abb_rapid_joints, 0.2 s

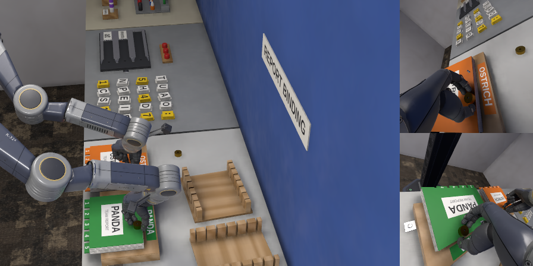R joints 21 60 -78 29 95 -91 -127, 511 -186 931, 0 0 -100, -65 76 -1, 29, tips 15 24 125, 24 69 126, 6 69 125, -10 40 66, -21 39 59. L joints -45 58 70 31 -87 -94 128, 509 76 930, 0 0 -100, 33 -94 0, 29, tips 15 -25 124, 24 -68 126, 6 -69 125, -10 -40 66, -21 -40 59. Torso joints 767. Base. Camera 520 -1451 2135, 11 81 -58, 99 -14 0
T_ROB_R: MoveAbsJ [21.4,60.4,-77.7,29.2,95.1,-90.9,-126.7], vmax, fine, tool0;
T_ROB_R: g_MoveTo 29.3;
T_ROB_R: Set_thumb [15.0,24.4,124.6];
T_ROB_R: Set_index [23.7,68.8,125.9];
T_ROB_R: Set_middle [6.1,68.6,125.4];
T_ROB_R: Set_ring [-9.7,40.1,66.1];
T_ROB_R: Set_little [-21.0,39.5,59.3];
T_ROB_L: MoveAbsJ [-44.8,57.8,69.9,30.8,-86.8,-93.8,127.7], vmax, fine, tool0;
T_ROB_L: g_MoveTo 28.8;
T_ROB_L: Set_thumb [15.2,-24.9,124.1];
T_ROB_L: Set_index [23.9,-68.5,125.6];
T_ROB_L: Set_middle [6.3,-68.8,125.5];
T_ROB_L: Set_ring [-9.9,-39.9,65.9];
T_ROB_L: Set_little [-21.2,-39.6,59.1];
Set_torso [766.6];
Set_base [0.0,0.0,0.0];

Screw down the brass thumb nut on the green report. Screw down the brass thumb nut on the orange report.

T_ROB_R: MoveAbsJ [22.2,60.0,-77.5,30.1,95.1,-90.4,-125.3], vmax, fine, tool0;
T_ROB_R: g_MoveTo 17.3;
T_ROB_R: Set_thumb [15.0,30.3,124.6];
T_ROB_R: Set_index [23.7,61.9,125.9];
T_ROB_R: Set_middle [6.1,63.6,125.4];
T_ROB_R: Set_ring [-9.8,40.1,65.9];
T_ROB_R: Set_little [-21.7,39.5,59.7];
T_ROB_L: MoveAbsJ [-45.1,57.7,69.7,31.2,-86.8,-93.7,126.9], vmax, fine, tool0;
T_ROB_L: g_MoveTo 19.3;
T_ROB_L: Set_thumb [15.2,-28.8,124.1];
T_ROB_L: Set_index [23.9,-62.5,125.6];
T_ROB_L: Set_middle [6.3,-63.8,125.5];
T_ROB_L: Set_ring [-10.0,-39.8,65.9];
T_ROB_L: Set_little [-20.9,-39.6,59.2];
